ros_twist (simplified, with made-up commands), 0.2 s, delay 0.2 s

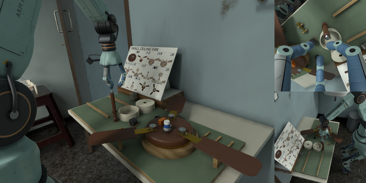R 419 151 970, -1 -1 -100, 97 23 -1, 32, tips 0 -24 146, 21 12 147, -21 12 147. Base. Camera -77 -395 1198, 72 60 -35, 62 -78 -8

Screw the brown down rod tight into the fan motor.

twist: {linear: {x: 0.004, y: 0.009, z: -0.001}, angular: {x: 0.01, y: 0.01, z: 0.03}}
gripper: {position: 0.032}
thumb: {thumb_x: 0.000, thumb_y: 0.000, thumb_z: 0.000}
index: {index_x: 0.000, index_y: 0.000, index_z: 0.000}
middle: {middle_x: 0.000, middle_y: 0.000, middle_z: 0.000}
cmd_vel: {linear: {x: 0.000, y: 0.000}, angular: {z: 0.00}}
